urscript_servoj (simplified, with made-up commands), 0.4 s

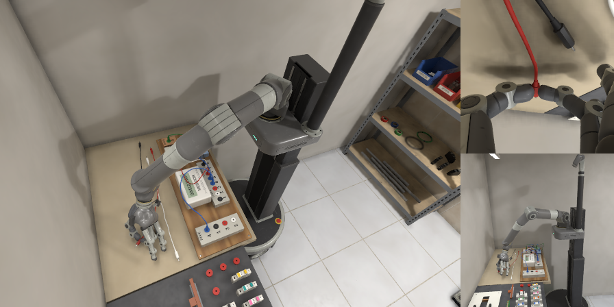R joints -33 72 -31 88 -65 -48 3, 707 212 889, 29 39 -87, -60 79 15, 4, tips 0 -17 158, 30 95 176, 0 11 161, -30 99 174. Torso joints 961. Base. Camera 637 671 1952, -34 -55 -76, -90 41 11
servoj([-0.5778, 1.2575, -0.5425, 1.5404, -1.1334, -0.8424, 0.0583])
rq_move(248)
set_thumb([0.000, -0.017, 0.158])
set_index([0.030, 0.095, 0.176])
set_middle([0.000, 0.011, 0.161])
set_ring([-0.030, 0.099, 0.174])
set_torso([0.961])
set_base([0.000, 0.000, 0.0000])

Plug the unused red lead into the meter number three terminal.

servoj([-0.5928, 1.1833, -0.5593, 1.5946, -1.1773, -0.8522, 0.0883])
rq_move(255)
set_thumb([0.000, -0.009, 0.154])
set_index([0.030, 0.096, 0.176])
set_middle([0.000, -0.003, 0.152])
set_ring([-0.030, 0.096, 0.176])
set_base([0.000, 0.000, -0.0004])
